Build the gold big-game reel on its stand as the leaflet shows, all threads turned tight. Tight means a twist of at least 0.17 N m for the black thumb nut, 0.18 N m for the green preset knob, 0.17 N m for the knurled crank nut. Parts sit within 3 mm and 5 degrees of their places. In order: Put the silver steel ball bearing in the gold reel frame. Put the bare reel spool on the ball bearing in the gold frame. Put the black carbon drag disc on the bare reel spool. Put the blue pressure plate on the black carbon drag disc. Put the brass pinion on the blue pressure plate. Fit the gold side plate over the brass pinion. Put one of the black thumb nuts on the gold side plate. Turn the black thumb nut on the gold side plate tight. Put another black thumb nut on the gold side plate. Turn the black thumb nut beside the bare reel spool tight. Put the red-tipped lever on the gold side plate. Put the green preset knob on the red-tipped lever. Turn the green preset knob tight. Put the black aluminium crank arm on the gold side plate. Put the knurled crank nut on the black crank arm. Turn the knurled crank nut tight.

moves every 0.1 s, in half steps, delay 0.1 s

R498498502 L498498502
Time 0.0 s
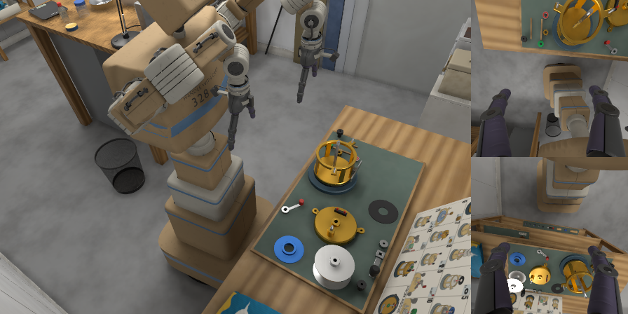C548 R490680440500600500546500589126t500426646i500574647e460598395 L545677484500600500454500411126t500575646i500426647e533597538

hold
L496500502498498504500
L492504500496494510500
L488508499491490518500
L486512501487486523500
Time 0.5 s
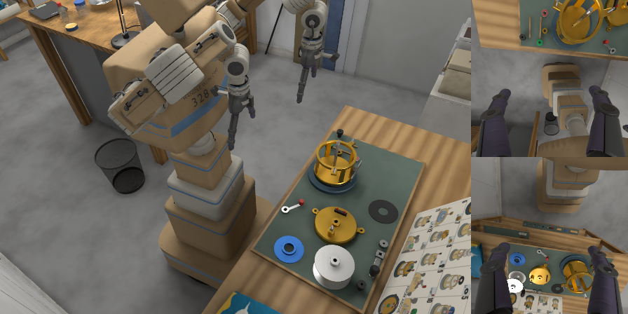C548 R490680440500600500546500589126t500426646i500574647e460598395 L545677484497600499456497410126t500575646i500426647e534598539

L484514503485482531500
L484514505482478539500
L486512507480472545500
L489510512480468549500
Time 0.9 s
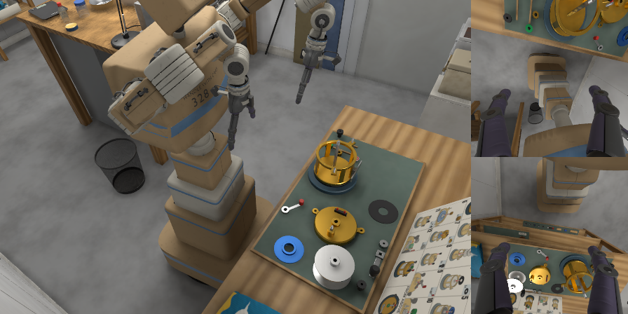C548 R490680440500600500546500589126t500426646i500574647e460598395 L541680484477596487469480407126t500575646i500426647e541606547

L495508520480464551500e538584580
L503506528477458555500e530596592
L512506541479452559500e517602603
L522506553479450559500
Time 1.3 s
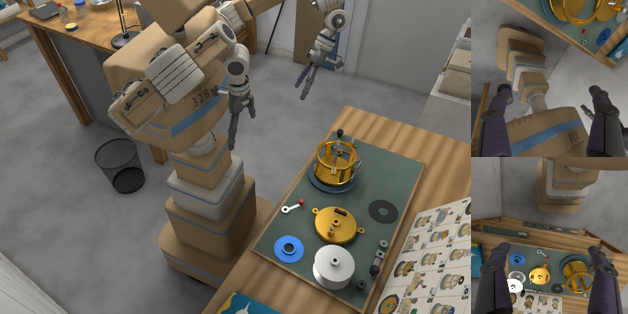C548 R490680440500600500546500589126t500426646i500574647e460598395 L540682487451580465504462408126t500575646i500426647e549622563

L531508568481446557500
L538510584485444555500
R496498498 L541514604487442555500
L540516622492442552500
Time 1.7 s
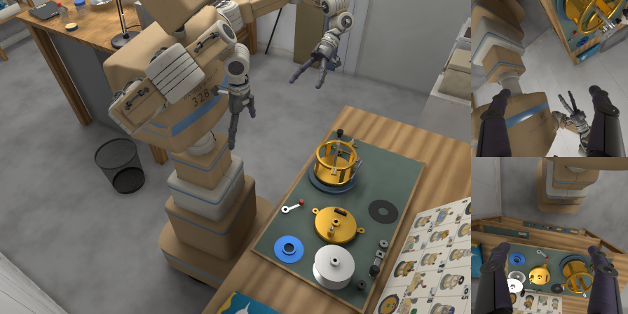C548 R490680440500600500546500589126t500426646i500574647e460598395 L547683499443551436553463424126t500575646i500426647e545640587

L534514638496440546500
L525510649500442540500
L514504661504442536500
L502494662509446530500e387472567
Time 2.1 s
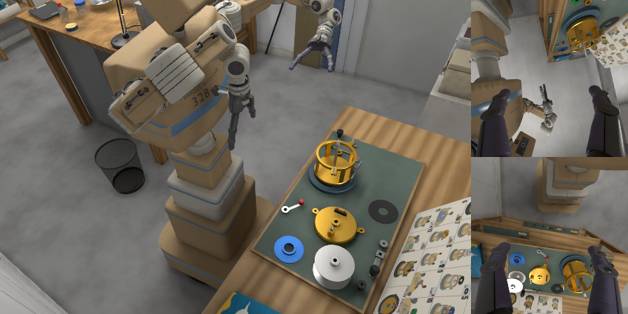C548 R490680440500600500546500589126t500426646i500574647e460598395 L555686526462531413588485456126t500575646i500426647e526648610

L490486664517448527500e387448553
L482486659527452523500e398426535
L477494653537452520500e407414516
L475508651553454517500
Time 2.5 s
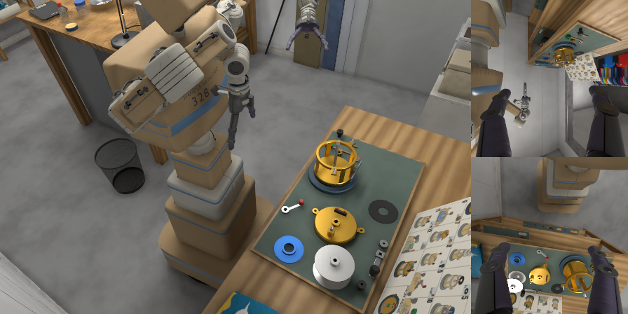C548 R490680440500600500546500589126t500426646i500574647e460598395 L556685560490537407599506492126t500575646i500426647e502638622

L475522655569456513500
L471532651578464512500
L463532652583474514500e485420469
L455520646581482516500e500432468
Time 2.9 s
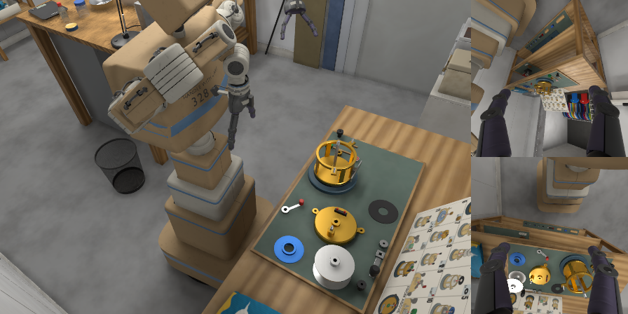C548 R490680440500600500546500589126t500426646i500574647e460598395 L552690592511573432596511527126t500575646i500426647e489619619

L454504636575490516500e506442468
L454490616565494515500e509452470
L458484594555498515500e511462475
L465482570543500514500e513474479
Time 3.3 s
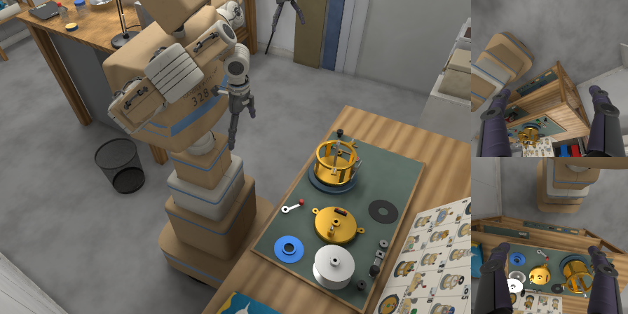C548 R490680440500600500546500589126t500426646i500574647e460598395 L544692621507597477592503540126t500575646i500426647e488607613

L476484547530502509500
L487490525516500505500
L492494508506500502500
hold
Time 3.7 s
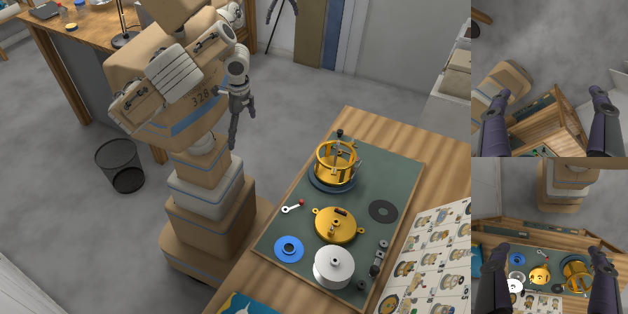C548 R490680440500600500546500589126t500426646i500574647e460598395 L539689632500600500592500540126t500575646i500426647e489602610

L496498498
hold
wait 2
L496494498
hold
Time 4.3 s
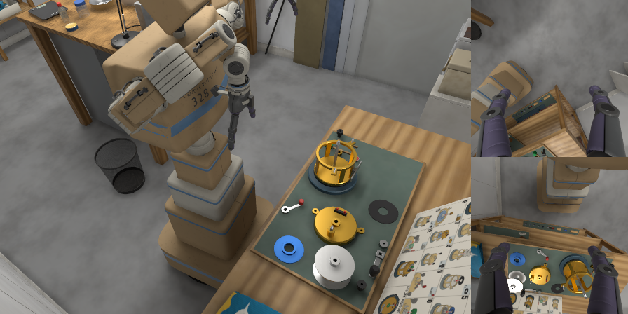C548 R490680440500600500546500589126t500426646i500574647e460598395 L539689632500600500592500540126t500575646i500426647e490602610

hold
hold
hold
B501499494
B502495483
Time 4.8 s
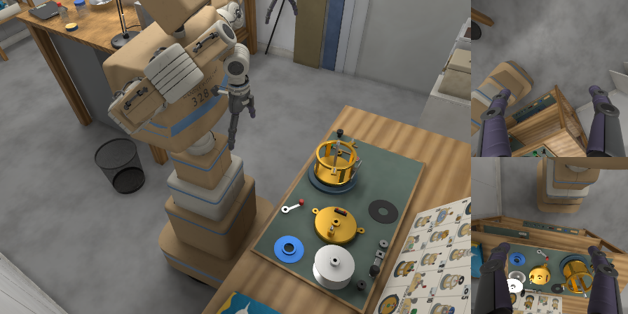C548 R490680440500600500546500589126t500426646i500574647e460598395 L539689632500600500592500540126t500575646i500426647e489602609

B503491468
B505488454
B506485441
B507482433
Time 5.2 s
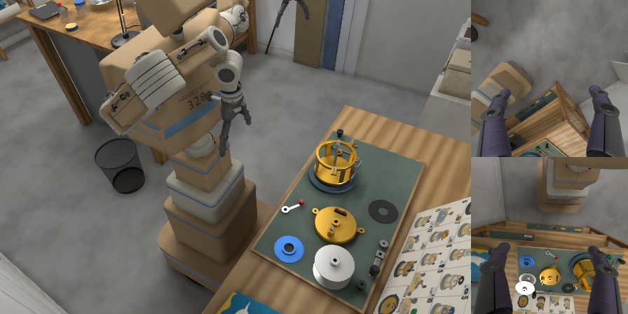C548 R484680431500600500555500584126t500426646i500574647e451598390 L552689618500600500595500531126t500575646i500426647e498602602

L496498500 B507479425
B507479423
B507480423
B507480425
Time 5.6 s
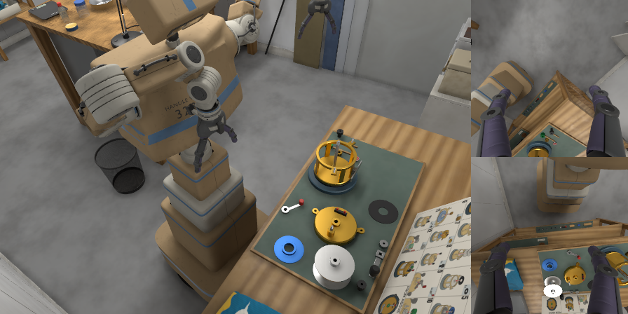C548 R469680415500600500571500571126t500426646i500574647e429598383 L574689584500600500599500510126t500575646i500426647e517602581

B507482433
B506485443
B505488456
B503492471
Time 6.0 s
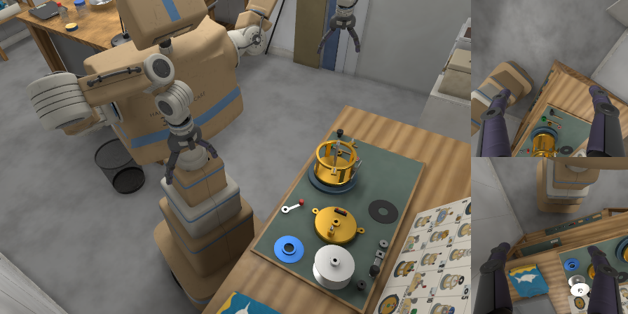C548 R453680405500600500583500556126t500426646i500574647e407598380 L587689551500600500600500492126t500575646i500426647e532602556

B501496485
B501498490
L498498502 B503497484
B506493469
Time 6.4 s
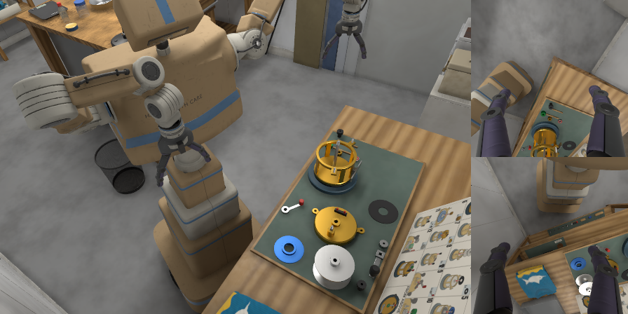C548 R449680403500600500585500552126t500426646i500574647e401598380 L590689543500600500599500487126t500575646i500426647e536602549

B508490454
B511487442
B512485433
B513483425
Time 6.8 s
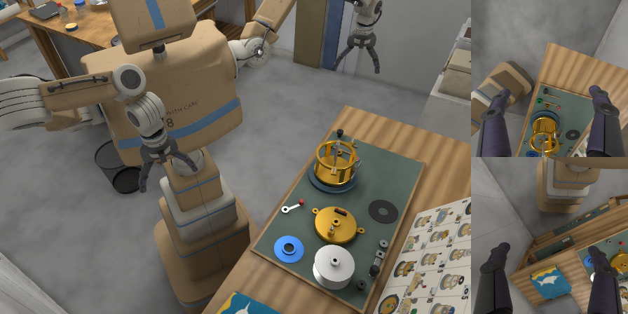C548 R437680396500600500592500540126t500426646i500574647e388598380 L596689515500600500596500473126t500575646i500426647e542602532

B514482421
B514483423
B513483425
B512484432
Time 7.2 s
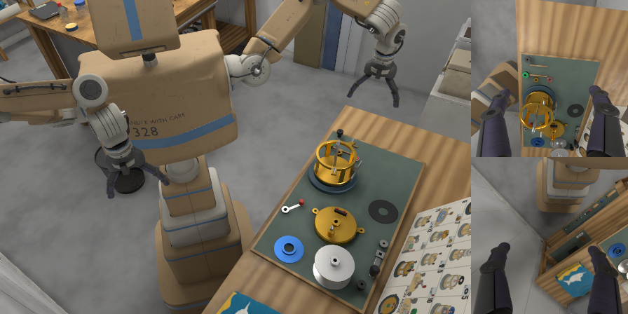C548 R417680389500600500598500519126t500426646i500574647e366598384 L598689471500600500588500453126t500575646i500426647e549602499

B511486441
B509489453
B506493466
B503496481
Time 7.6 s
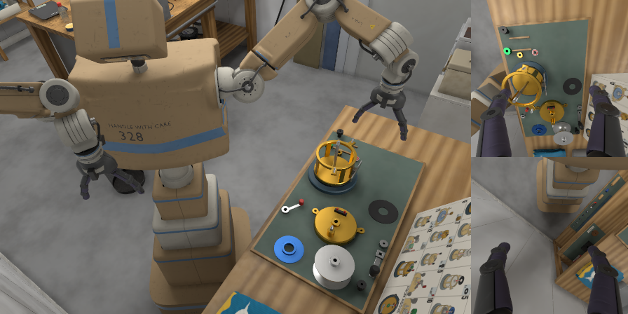C548 R402680387500600500600500504126t500426646i500574647e349598391 L593689439500600500580500440126t500575646i500426647e549602473

hold
hold
hold
hold
